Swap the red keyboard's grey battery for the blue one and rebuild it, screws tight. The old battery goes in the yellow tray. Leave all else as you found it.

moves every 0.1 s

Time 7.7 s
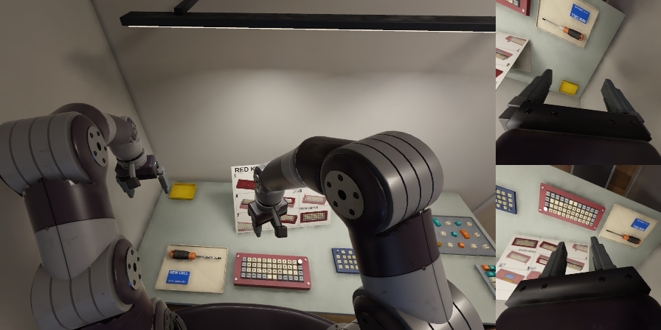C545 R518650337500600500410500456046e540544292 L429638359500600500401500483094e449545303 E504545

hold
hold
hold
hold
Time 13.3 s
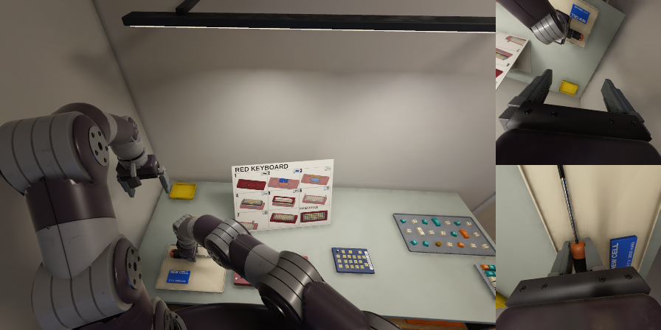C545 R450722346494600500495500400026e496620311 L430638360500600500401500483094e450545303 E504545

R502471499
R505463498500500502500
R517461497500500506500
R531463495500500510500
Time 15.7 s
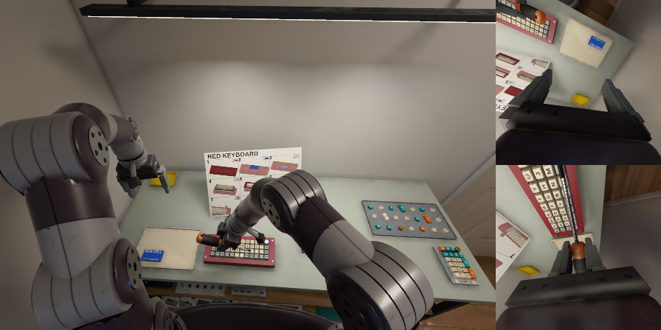C545 R481689343459591502495500400026e525578311 L429638360500600500401500483094e449545304 E504545

B477459502
B482468501
B489478501
B495489500
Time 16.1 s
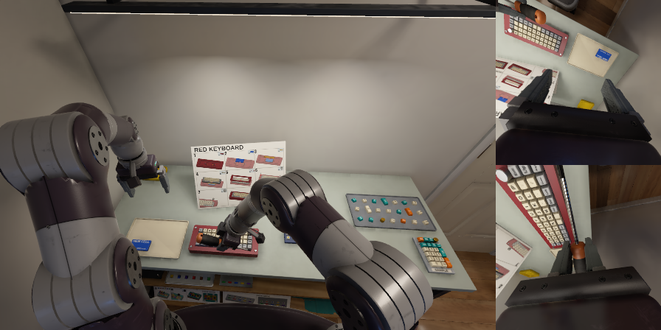C545 R480689344458591502495500400026e524578312 L429637360499600501401499483094e447545305 E504545

hold
hold
hold
hold
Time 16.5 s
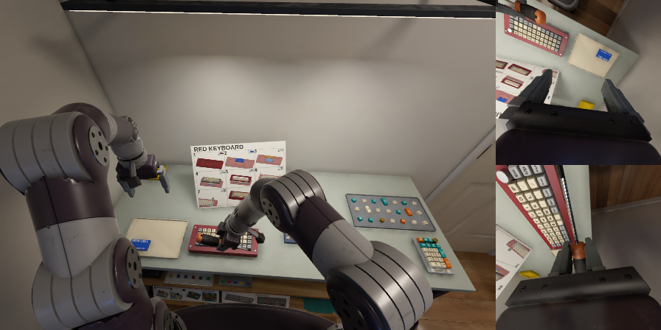C545 R481689343459591502495500400026e526578310 L430638360500600500401500483094e450545303 E504545

hold
hold
hold
hold
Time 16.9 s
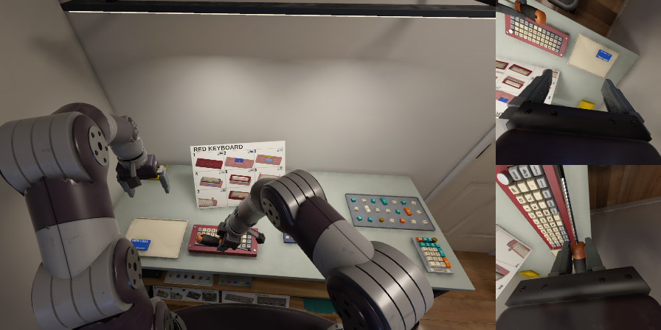C545 R481689343459591502495500400026e525578310 L429638360500600500401500483094e449545304 E504545

hold
R504497499500500501500 L509501496500501497462
R509495498500500503500 L521504493500502494500
R514493497501500505500 L534507489500503490500
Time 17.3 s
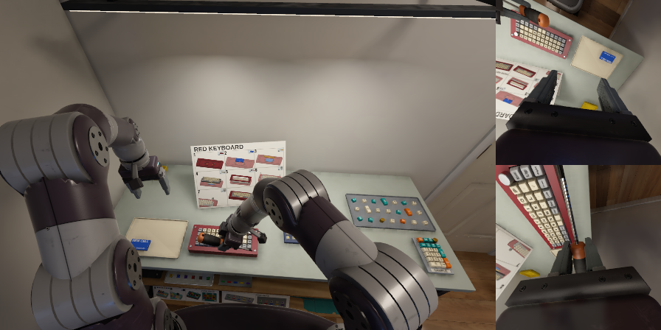C545 R483688343457590502495500400026e528578309 L434639359504600500401504484061e450545303 E504545

R518491496500500505500 L543509486499504486500
R522489497500500506500 L550511485499505483500
R525488497500500508500 L555513484500505481500
R527486497500500509500 L557513484500505481500
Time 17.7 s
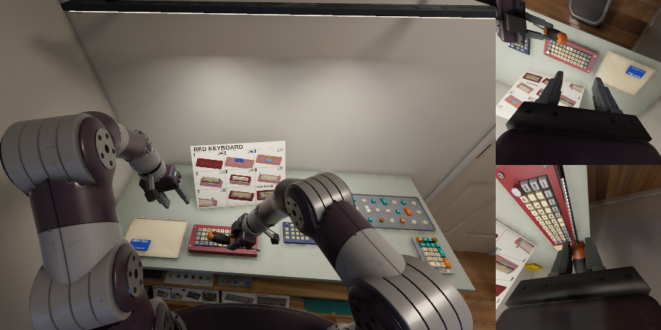C545 R492684342448585503495500400026e537576307 L454645353527596499404527491056e452545303 E504545

R529485496500500510500 L557512483501505480500
R529486496501500510500 L557511483501505480500
R527486497501500509500 L555511483501504480500
R524487497500500507500 L552511484502504481500
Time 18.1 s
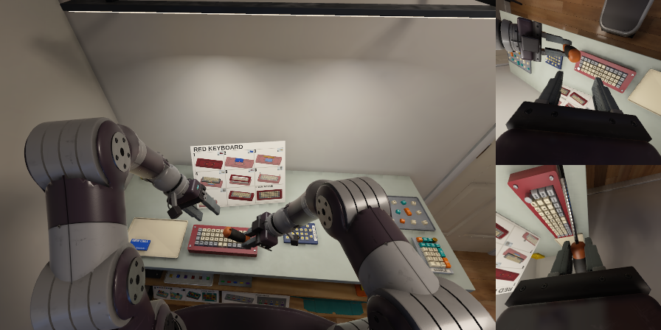C545 R504678342436577504495501400026e548574305 L478650347553585497415553498056e455548306 E504545

R520489497500500506500 L547509486502504483500
R515492498500500505500 L536506489501503486500
R511494498500500504500 L524504492501501490500
R507496498 L513502495501500494500
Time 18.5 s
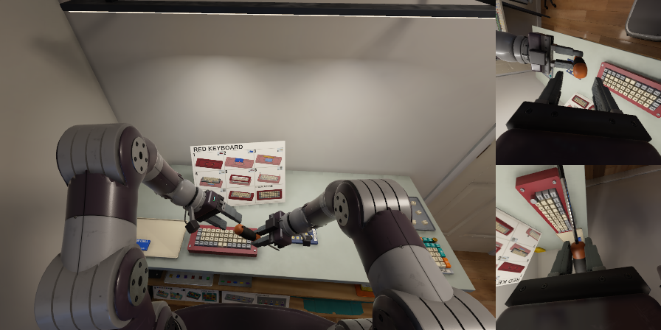C545 R511674341430571504494501400026e554573304 L494654343569573496427569503056e458553310 E504545

R504498498500500501500 L506501496
hold
R501499499 L501499499
L501499499
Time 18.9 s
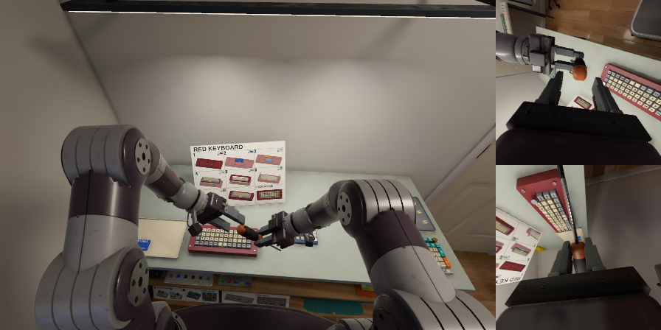C545 R513674341430571504495500400026e555573304 L496654342570571497429570503056e458553310 E504545

hold
hold
L507507498500501499500
R500499499500500501500 L513515496
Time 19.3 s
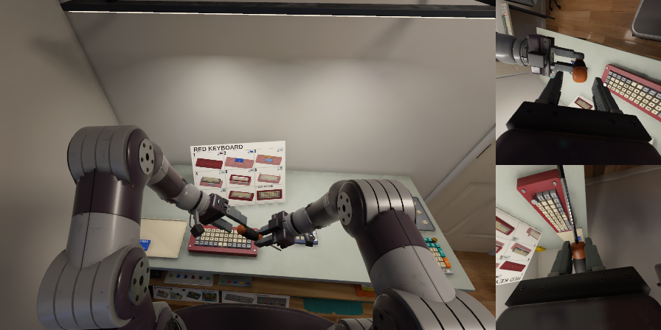C545 R513674341430571504495500400026e555573304 L499657342571570496430571504056e459554311 E504545

L517519496
L520520496
L520520496
L518518496
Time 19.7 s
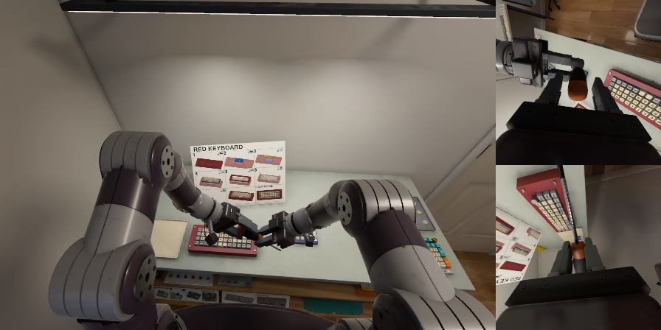C545 R513674341429570504494500400026e555573304 L507666341571570496430571504056e464561316 E504545

L516515497
L513513498
L508508499
hold
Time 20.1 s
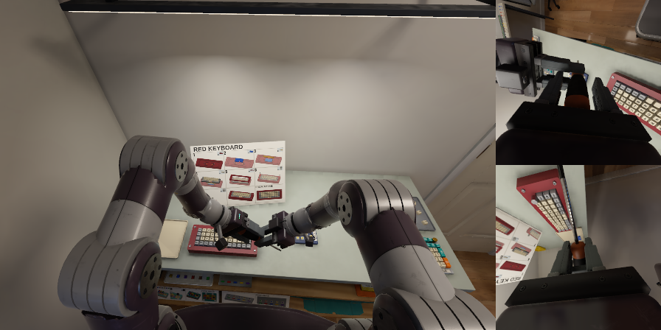C545 R513674341429570504494500400026e555573304 L511671341571570496430571504056e468565319 E504545

L500499499
L500499499
hold
L501499499500500500460
L501499499500500500460
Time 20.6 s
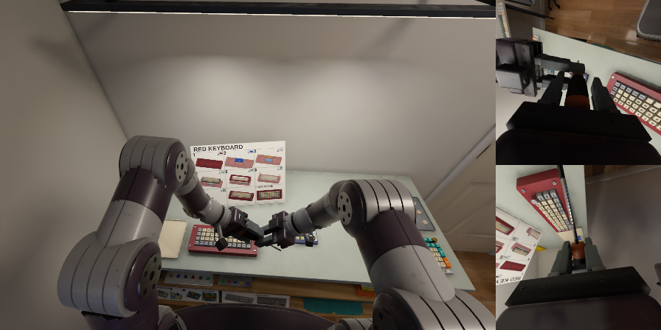C545 R513674341429570504494500400026e555573304 L512671341571570496430571504036e468565319 E504545

L500500499500500500464
hold
hold
hold
R500498499500500500524
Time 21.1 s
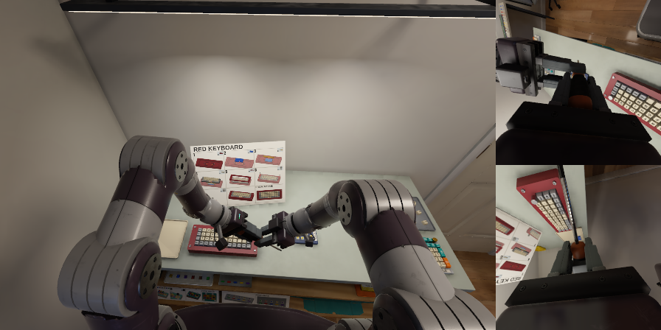C545 R513674341429570504494500400026e555574304 L512670341571570496430571504031e468565319 E504545

hold
hold
hold
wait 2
R507492498 L500500500505505502500
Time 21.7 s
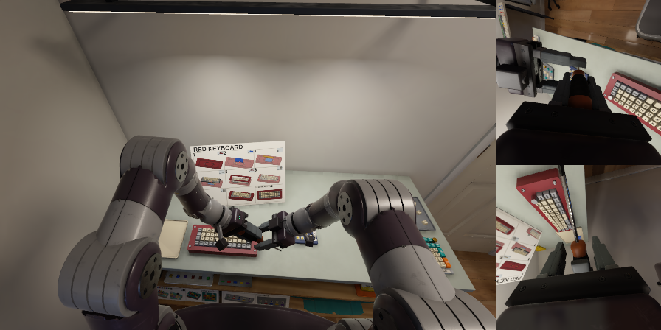C545 R513673341429570504494500400050e555573304 L512671341571570496430571504031e468565319 E504545

R515484498 L500501501511511505500
R524477497499500499500 L501503502517518508500
R531474496499500496500 L502505503521525511500
R535481495497503490500e508475489 L502506505525532515500e508497495
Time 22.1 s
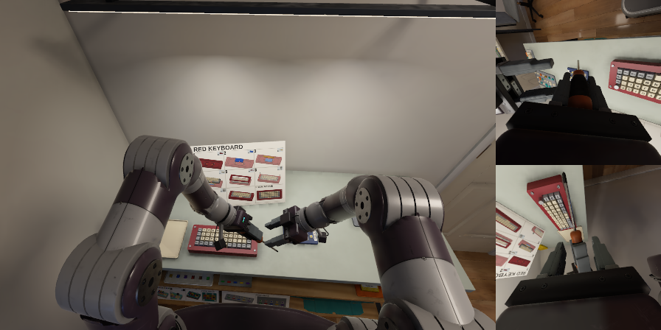C545 R523664341431572504494500400050e560566299 L512673342561579496428557539031e472564317 E504545

R535491494494505484500 L502506507527538517500
R533499495493506480500 L502506507525543517500
R532503495493507478500 L501506507522545518500
R532503495494508478500 L500505507518546518500
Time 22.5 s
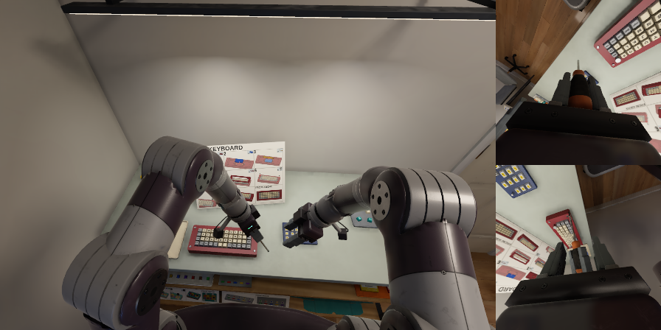C545 R537664339453588502483494402050e560558296 L512677346534594497462517591031e480563315 E504545

R532503495495509477500 L501504507514546518500
R531503494496509477500 L501504506511542517500
R530502495497508478500 L500504505507537514500
R526501496498507481500 L499503503504528511500
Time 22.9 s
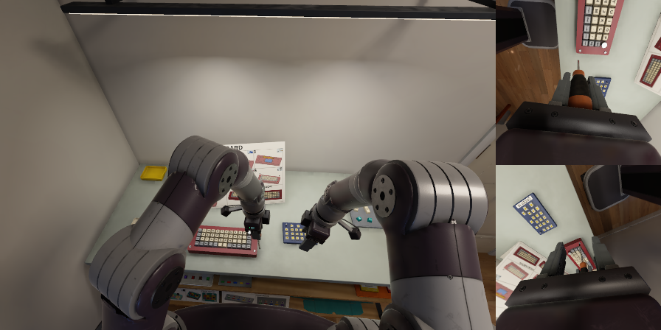C545 R551666337484599501468496405050e558554294 L513679349508600499524499597031e489564315 E504545

R519500497498506485500 L498501502502518508500
R511500497499504491500 L499500500501510505500
R504500498500501496500 L499500499500505502500
R501499499500500498500
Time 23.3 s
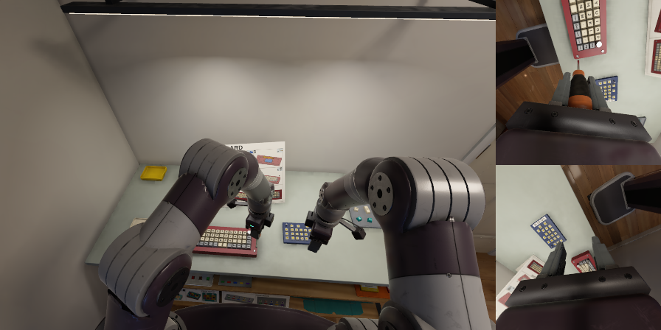C545 R557666336499600500462500407050e557553295 L513680350500600500542500591031e493565315 E504545

R501499499 L499499499500500500500
R500499499
hold
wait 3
L498499498
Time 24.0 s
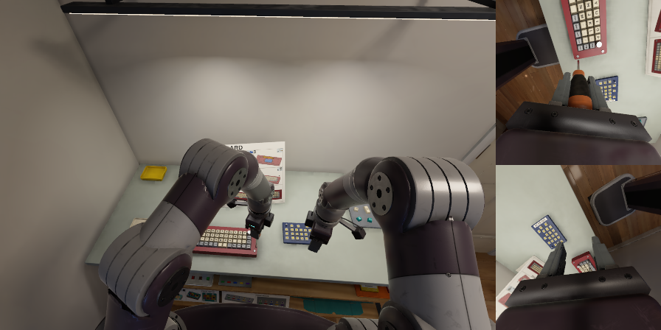C545 R558666336500600500462500407050e557553295 L513680350500600500542500591031e493565315 E504545

R498499499
hold
hold
hold
L497503500
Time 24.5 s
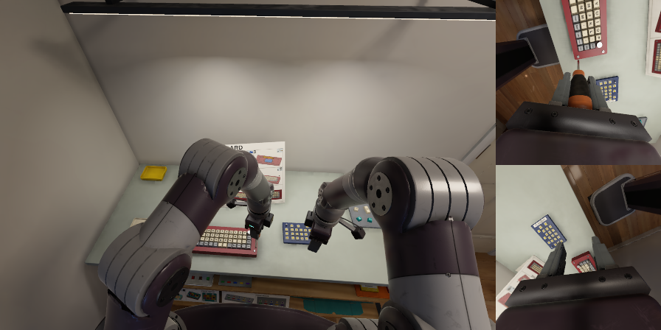C545 R557666336500600500462500407050e556553295 L513680350500600500542500591031e492565315 E504545

L495508500
L496510499
L497511499
L498510499
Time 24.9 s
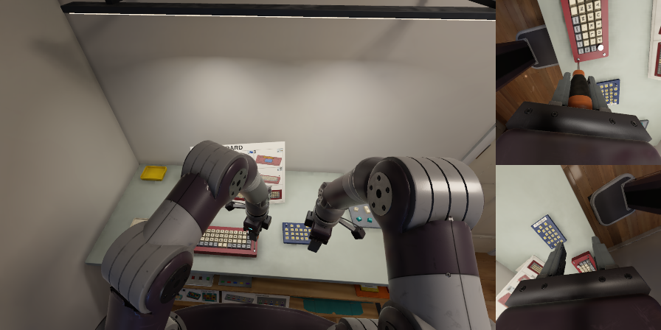C545 R557666336500600500462500407050e557553295 L511684350500600500542500591031e493568317 E504545

L499507499501497500500
L500504499500477500500
L499503499500459500500
L499503499500470499500
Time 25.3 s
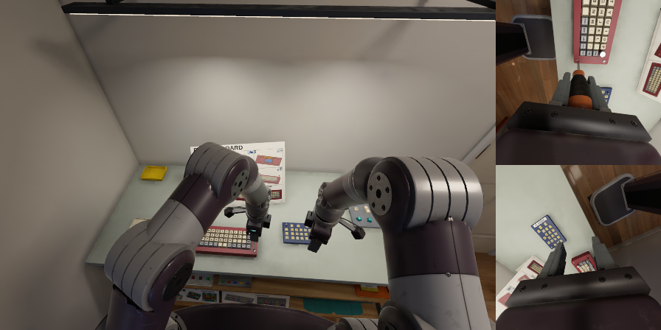C545 R557666337500600500462500407050e556553295 L511686351500600500511500599031e493570319 E504545

L499503499500489500500
hold
hold
L499502499500475500500
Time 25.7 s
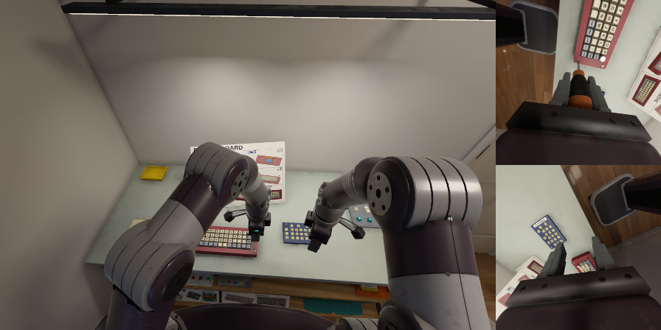C545 R557666337500600500462500407050e556553295 L511686350499600500502500600031e493570318 E504545

L499501499500451499500
L499501499500443499500
L499501499500442500500
L499499499500442501500
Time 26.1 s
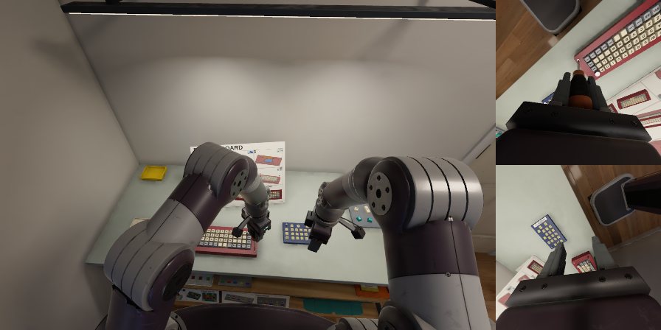C545 R557666336500600500462500407050e557553295 L511686350500600499429501570031e493570318 E504545

L499499498501442501500
L499499498501442500500
L499499499500442500500
L499499499500442500500
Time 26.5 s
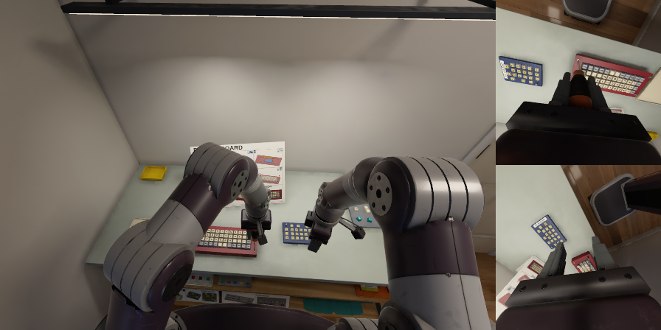C545 R557666336500600500462500407050e556553295 L511686350500600500401500489031e493570318 E504545

L500499499500442500500
L500499499500443500500
L500499499501443500500
L500499499501442500500
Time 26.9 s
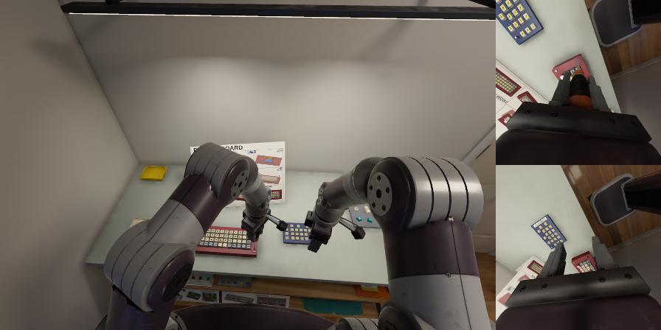C545 R557666336500600500462500407050e556553295 L511686350499600500445499416031e493570318 E504545

L500499499501442499500
L500499500501442499500
L500499500501442500500
L500499500501442500500
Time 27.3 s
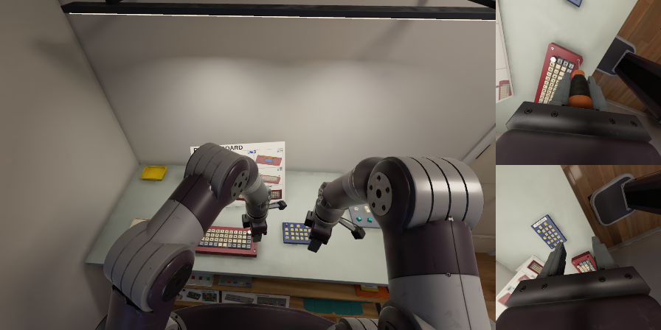C545 R557666336500600500462500407050e557553295 L511686350499600500530500405031e493570318 E504545

L500499500501446499500
L500499500501467499500
L500499500501489500500
hold
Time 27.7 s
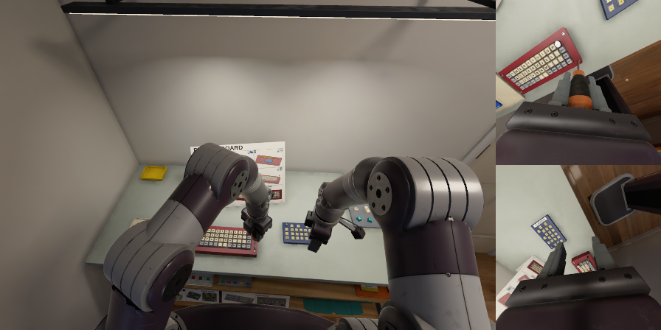C545 R557666336500600500462500407050e557553295 L511686350499600500574500432031e493570318 E504545

hold
L499496499
L499493500501504499500
L498494499500524499500
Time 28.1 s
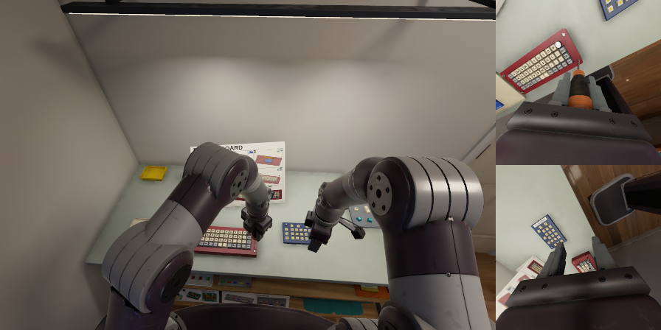C545 R557666336500600500462500407050e556553295 L511685350500600500572500431031e493569317 E504545

L499497499500546500500
L500499499500555500500
L500499499500556500500
L500499499500557500500
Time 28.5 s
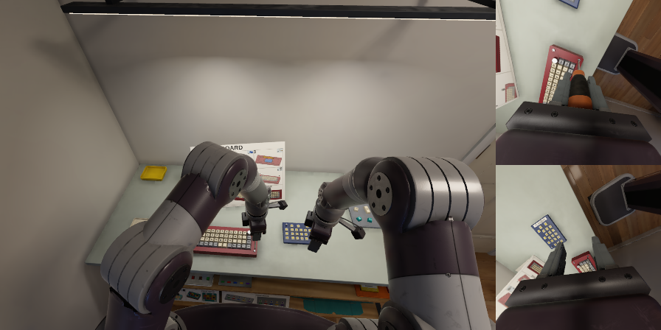C545 R557666336500600500462500407050e556553295 L511684350500600500503500400031e492568317 E504545

L499499499500557500500
L499499498500557500500
L499499498500557500500
L499499499500557500500
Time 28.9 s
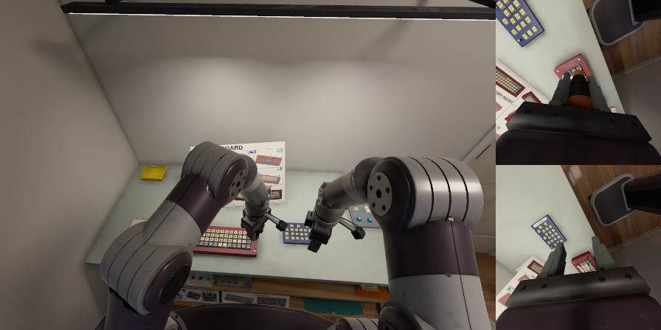C545 R557666336500600500462500407050e556553295 L511684350500600500425500434031e492568317 E504545

L499499499500557500500
L500499499500557500500
L500499498500557500500
L499499498500557501500
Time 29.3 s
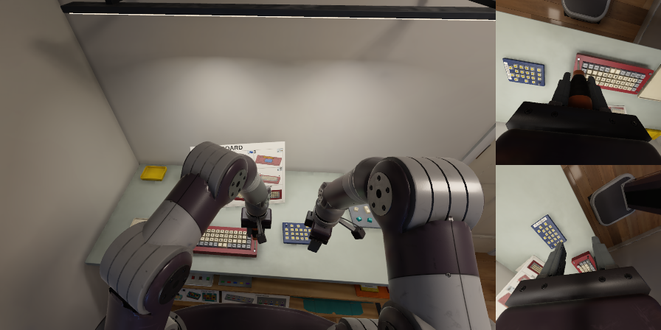C545 R557666336500600500462500407050e556553295 L511684350500600500401500515031e492568317 E504545

L499499499500557501500
L499499499500557500500
L499499499500557500500
L499499499500557500500
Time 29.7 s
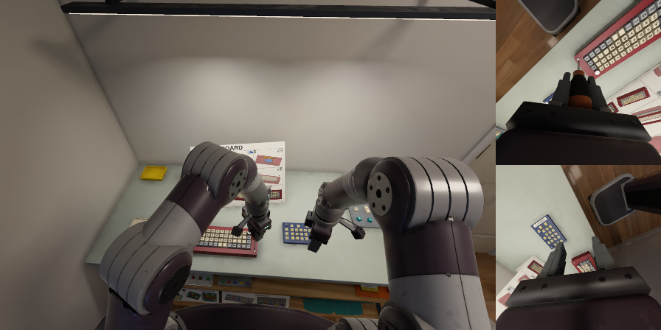C545 R557666336500600500462500407050e556553295 L511684350500600500448500585031e492568317 E504545

L499499499500557500500
L499499499500557500500
L499499499500557500500
L499499499500557500500
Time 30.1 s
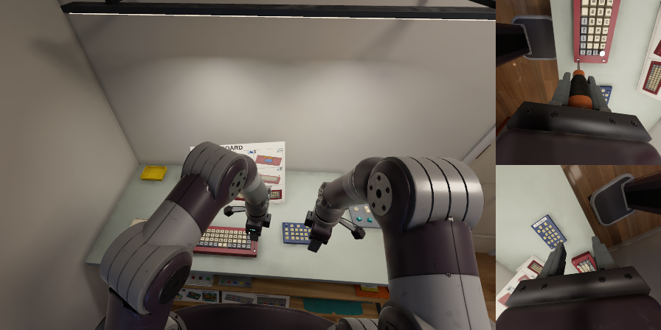C545 R557666336500600500462500407050e556553295 L511684350500600500532500595031e492568317 E504545

L499500499500553500500
L499504499500532500500
L499507499500507500500
L499504499501478500500
